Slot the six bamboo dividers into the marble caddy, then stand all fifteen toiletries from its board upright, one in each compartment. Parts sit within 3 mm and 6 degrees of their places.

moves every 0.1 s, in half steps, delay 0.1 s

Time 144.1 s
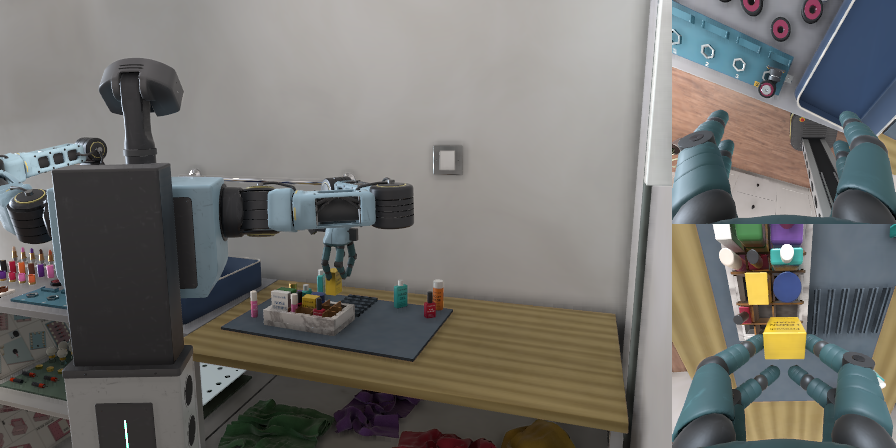C512 R500618634500600500544500590035t519475631i519526631m481512627r481488628e529561563 L330591671500600500600500500112t519566631i519434631m481434631r481566631e292547606

R495520502
R499514497
R501508498502500501500
hold
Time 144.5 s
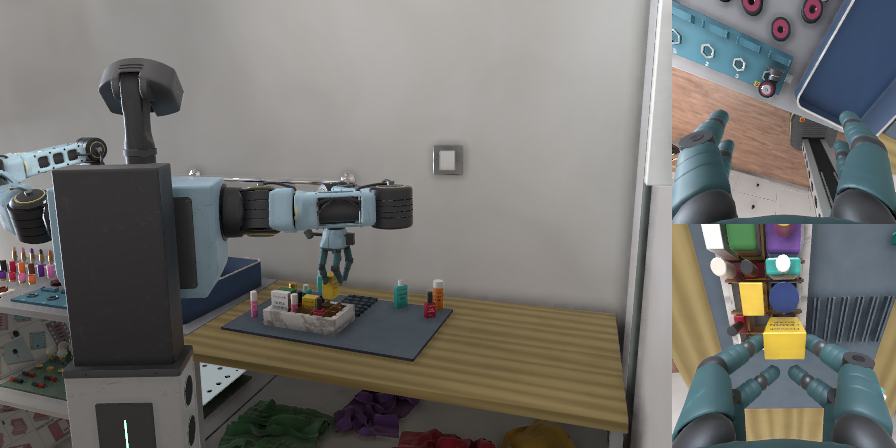C512 R499621636500600499543500590035t519475631i519526631m481512627r481488628e529562565 L330591671500600500600500500112t519566631i519434631m481434631r481566631e292547606

hold
hold
R499508497
R499516497502500501500
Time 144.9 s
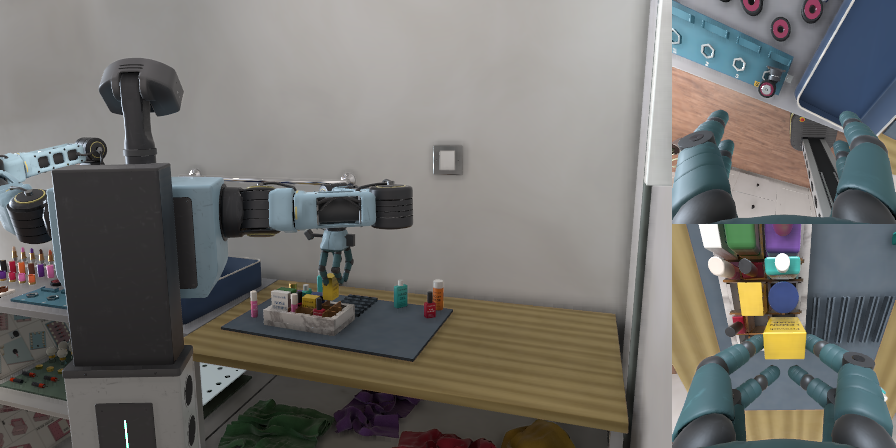C512 R499622636500600500543500590035t519475631i519526631m481512627r481488628e529562565 L330591671500600500600500500112t519566631i519434631m481434631r481566631e292547606

R499522497
R499522497
R499528497
R499532497
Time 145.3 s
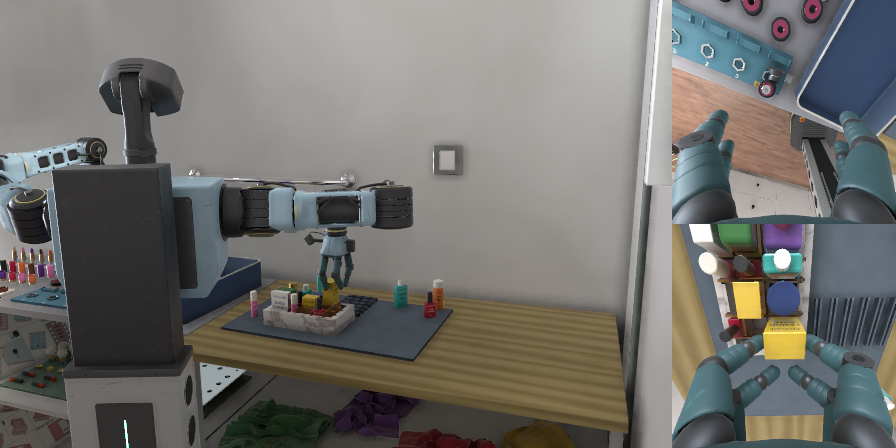C512 R499627636499600501543500590035t519475631i519526631m481512627r481488628e529562565 L330591671500600500600500500112t519566631i519434631m481434631r481566631e292547606

R499536497
R499536497
R499530497
R499520497
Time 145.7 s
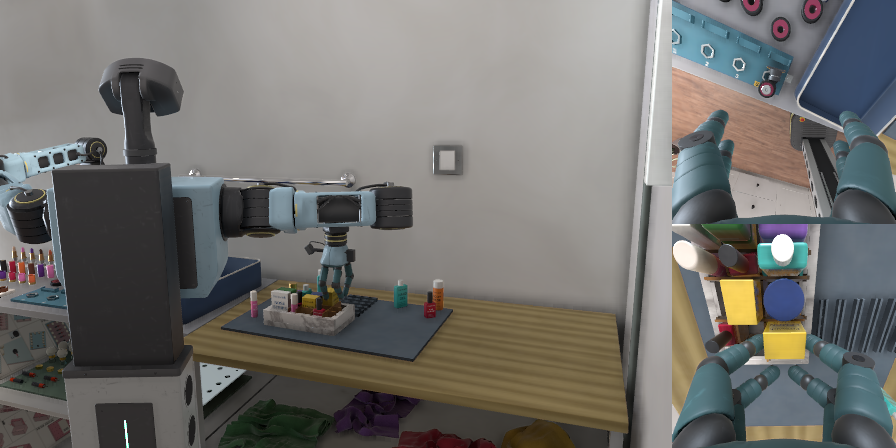C512 R499633636500600501543500590035t519475631i519526631m481512627r481488628e529563566 L330591671500600500600500500112t519566631i519434631m481434631r481566631e292547606

R499510497
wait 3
Rt500507498i500489497
R500498500t500502499i500496499
Rt500499500i500501500m500501500r500499500
Rt500497500i500503500m500503500r500497500
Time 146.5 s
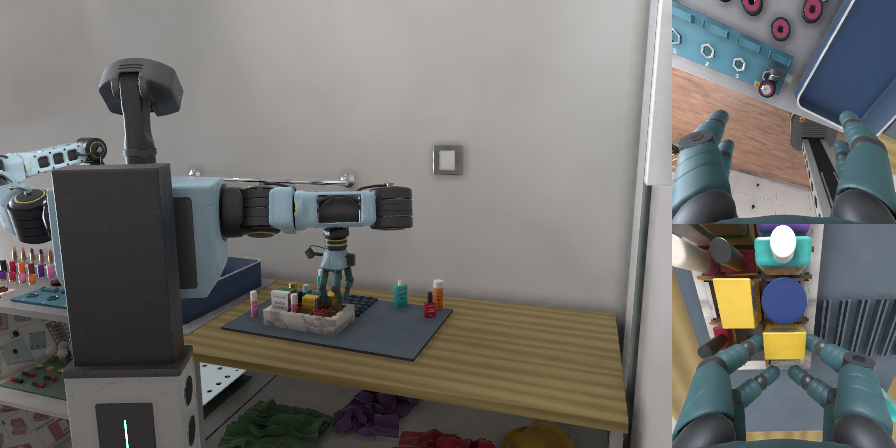C512 R499634636499600501543499590036t519475631i519527631m481512627r481488628e529563566 L330591671500600500600500500112t519566631i519434631m481434631r481566631e292547606

R499498497t500495500i500505500m500506500r500494500
R499496497t500493500i500507500m500514502r500486502
R499484497t500496500i500503500m500514503r500486503
R501470498t500499500m500512503r500488503
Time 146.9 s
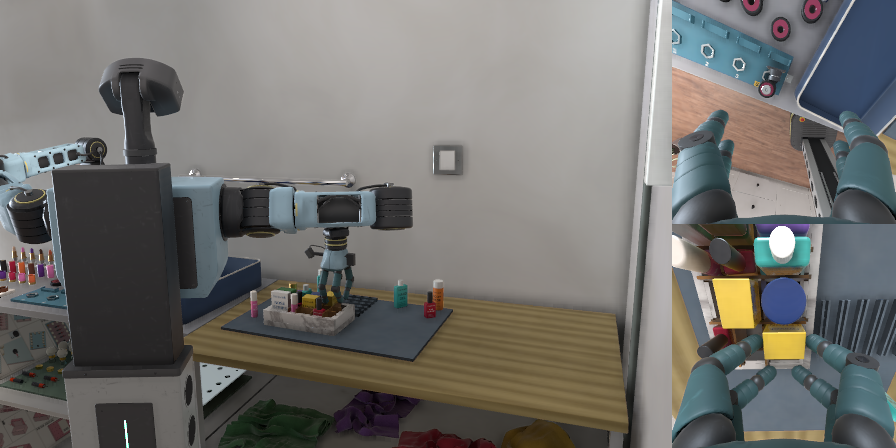C512 R499634636499600501543499590048t519468631i519532631m481521629r481479629e529563566 L330591671500600500600500500112t519566631i519434631m481434631r481566631e292547606

R511456498500504500500i500499500m500507502
R530448499500510500500t500506500i500494500m500497501r500504501
R566456499500524500500t500512500i500488500m500496500r500504500
R600468501500536500500i500489500m500495500r500505500
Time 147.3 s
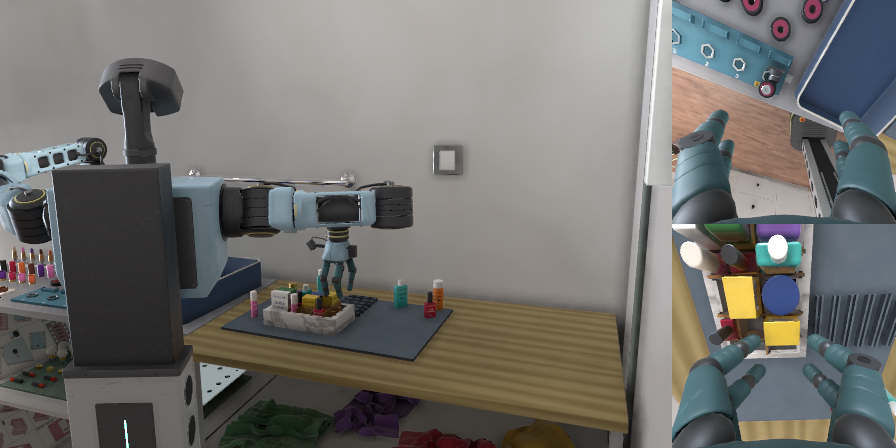C512 R501628636500600501545499589046t519469631i519531631m481529631r481472631e529562564 L330591671500600500600500500112t519566631i519434631m481434631r481566631e292547606

R629482499498546499500t500505500i500494500m500495500r500505500
R641488500498552499500t500502500i500497500m500495500r500505500
R647490500499554497500t500502499i500496499m500497499r500503499
R649490501501554498500t500506498i500491497m500493498r500507498
